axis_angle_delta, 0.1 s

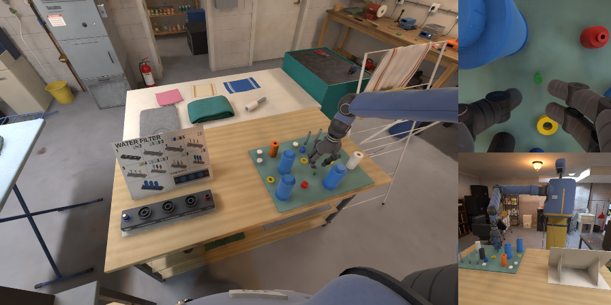R 679 -583 91, 0 0 -100, 9 100 0, 28, tips 0 -26 177, 15 24 178, -15 24 178. Head -9 48. Camera 135 -23 881, 66 -10 -74, -16 -99 -1

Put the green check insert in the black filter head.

position: -0.1 0.0 -0.6; rotation: -0.22 -0.96 0.15 0.2; gripper: 2.8; thumb: 0.0 0.0 0.0; index: 0.0 0.0 0.0; middle: 0.0 0.0 0.0
head: 0.1 -0.1
